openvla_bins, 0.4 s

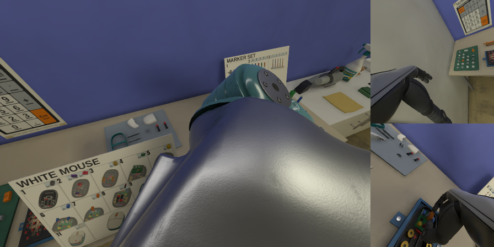R 134 118 691, 0 63 77, -28 -74 61, 16, tips 17 25 106, 17 69 108, 7 44 69. L -502 426 -68, 0 63 78, 93 28 -23, 96, tips 15 12 123, 21 -106 124, 4 -106 125. Base. Head -69 51. Camera 1455, 0 -63 -78

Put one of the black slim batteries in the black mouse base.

128 125 125 128 128 128 42 128 128 128 128 128 128 127 128 131 128 128 128 128 128 128 255 128 128 128 128 128 128 128 128 128 128 128 128 128 128
